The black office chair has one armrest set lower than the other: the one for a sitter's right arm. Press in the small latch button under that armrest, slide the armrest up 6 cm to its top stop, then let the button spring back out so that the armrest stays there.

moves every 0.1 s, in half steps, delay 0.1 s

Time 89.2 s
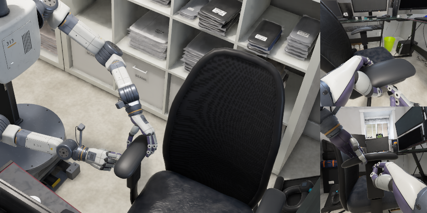C546 R481905566588545514542439432000t533578594i530608622m506540564r490537559l478537554e349899598 L498885564479583448411506545070t513495625i521409626m504411625r487415622l472402606e462862679

Ri499511495
L501470502
Ri498511496
Lt504465495i500519499m501510499l500502501
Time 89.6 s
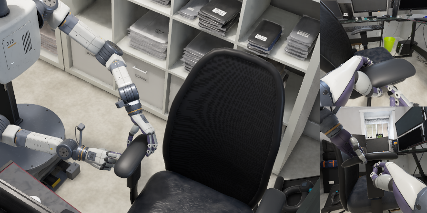C546 R481905566588545514542439432000t533578594i530609621m506540564r490537559l478537554e349899597 L498885564479583448411506545070t513495625i521409626m504411625r487415622l472402606e462862679

R496496500i498511495 L499482498t502483500i500509501m500505500r500502500l500501500
R481496507i498512494 L499484498t500501500i500499500m500499500r500499500l500499500
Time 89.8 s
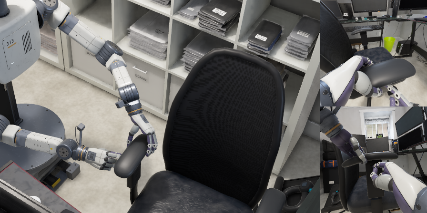C546 R481905567588545514542439432000t533578594i530609622m506540564r490537559l478537554e349899598 L498885564479583448411506545070t513495625i521409626m504411625r487415622l472402606e462862679

R466498513i499510495 L500486500t500502500i500497500m500497500r500497500l500498499
R459500517i499500500 L500492500t500503500i500495500m501495500r500495500l500497499
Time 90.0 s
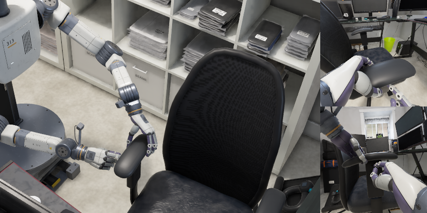C546 R479905567588546514542440432000t533578594i528618618m506540564r490537559l478537554e347899597 L499885563479582447411507545072t513497625i520409626m503411626r487414622l472402606e462862679

R461498516i501492504 L499506503t502509499i500489499m501487499r501487499l500494496
R463500513i501489505 L499512503t503514498i500489499m501484500r501481499
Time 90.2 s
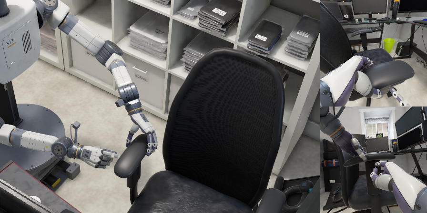C546 R475905569588546515543440432000t533578594i528621616m506540564r490537559l478537554e343900598 L498883563480582446411508545078t512500624i521406626m503408626r486411622l472400605e462862679

R466500509 L501510502m500488500r501486499
R469500507 L501506502500500500500t501505499i500497499m500496500r500493500
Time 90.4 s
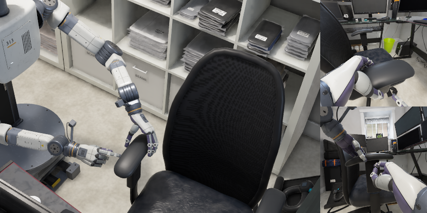C546 R471905570587546515543440432000t533578594i529614620m506540564r490537559l478537554e339901599 L498884563479582446411507545095t514507624i521397625m504398625r487400622l473399604e462862679

R471500506 L501502502
R474500504i500499500
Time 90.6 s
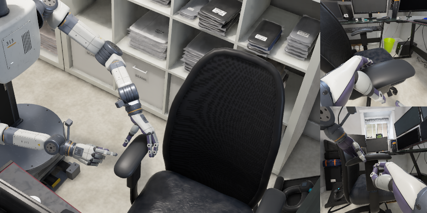C546 R467905571587546515543441432000t533578594i529611621m506540564r490537559l478537554e335901600 L498885563479582446411507545096t515513623i521395624m504393626r487393621l473399604e462862679

R479500503 L500496500
R481498504 L500492500
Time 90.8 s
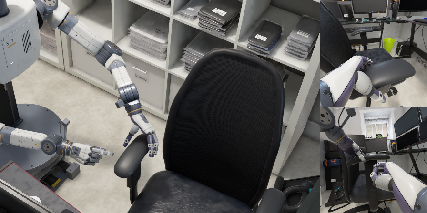C546 R464905572587547515543441432000t533578594i529610621m506540564r490537559l478537554e332901600 L499885564479582446411507545096t515512623i521395624m504394625r487393622l473399604e462863679

R481500504 L500478500e510486501
R485500502 L500460500
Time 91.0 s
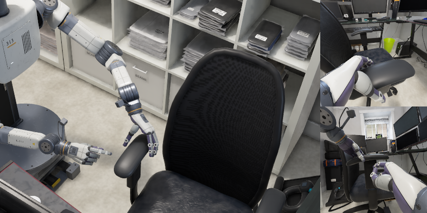C546 R463905572587546515543441432000t533578594i529610621m506540564r490537559l478537554e330901601 L498884563479582446411507545096t515512623i521395624m504394625r487393622l473399604e462862679

R487500501 L497438502
R487500501 L491422508
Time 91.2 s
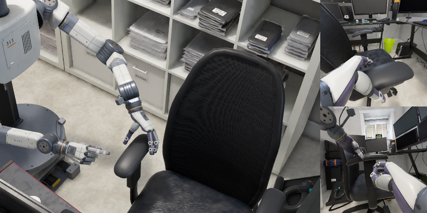C546 R461905572587546515543441432000t533578594i529610621m506540564r490537559l478537554e328901601 L499881564480582446411508545096t515512623i521394624m504394625r487393622l473399604e464860679

R489500502 L480422517
R491500501 L468430528
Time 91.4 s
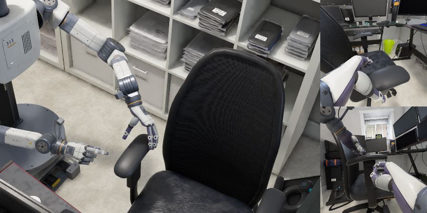C546 R459905573587546515543441432000t533578594i529610621m506540564r490537559l478537554e327901601 L498871564480582446411508545096t515512623i521394624m504394625r487393622l473399604e465857679

R494500501 L464450529
R496500500 L469466526
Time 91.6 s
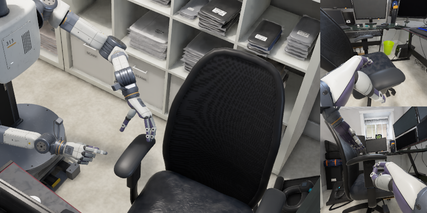C546 R458905573587546515543441432000t533578594i529610621m506540564r490537559l478537554e326901601 L494864567480582446411508545096t515512623i521394624m504394625r487393622l473399604e467856681

L480482517
R500500500
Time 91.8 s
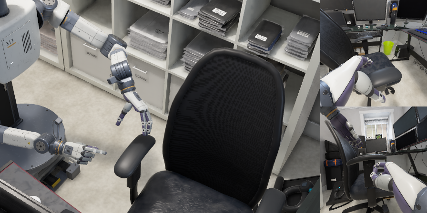C546 R457905573587546515543441432000t533578594i529610621m506540564r490537559l478537554e325900601 L491860570480582446411508545096t515512623i521394624m504394625r487393622l473399604e467856683

hold
hold
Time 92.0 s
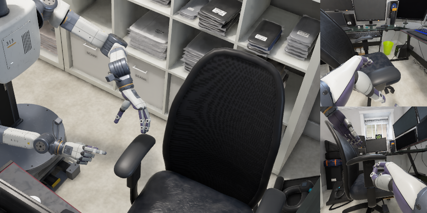C546 R457905573587546515543441432000t533578594i529610621m506540564r490537559l478537554e325900601 L490859571480582446411508545096t515512623i521394624m504394625r487393622l473399604e467856684

hold
hold
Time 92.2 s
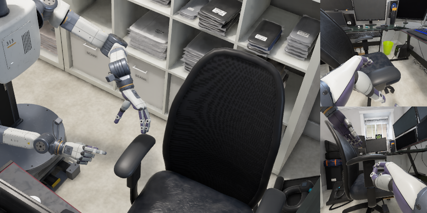C546 R457905573587546515543441432000t533578594i529610621m506540564r490537559l478537554e325900601 L490859571480582446411507545096t515512623i521394624m504394625r487393622l473399604e467856684

hold
hold
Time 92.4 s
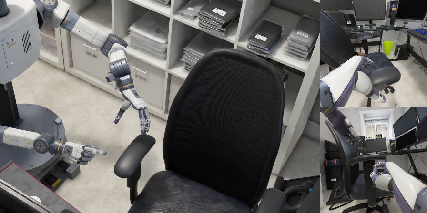C546 R457905573587546515543441432000t533578594i529610621m506540564r490537559l478537554e325900601 L490859571479582446411507545096t515512623i521394624m504394625r487393622l473399604e467856684

hold
hold
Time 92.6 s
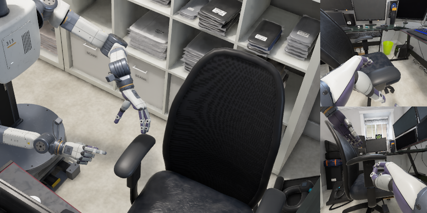C546 R457905573587546515543441432000t533578594i529610621m506540564r490537559l478537554e325900601 L490859571479582446411507545096t515512623i521394624m504394625r487393622l473398604e467856684

hold
hold
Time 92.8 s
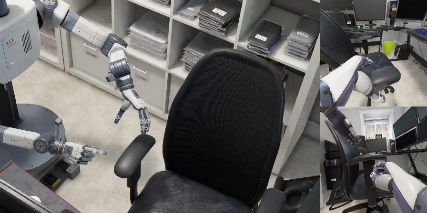C546 R457905573587546515543441432000t533578594i529610621m506540564r490537559l478537554e325900601 L490859571479582446411507545096t515512623i521394624m504394625r487393622l473398604e467856684

hold
hold
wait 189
done
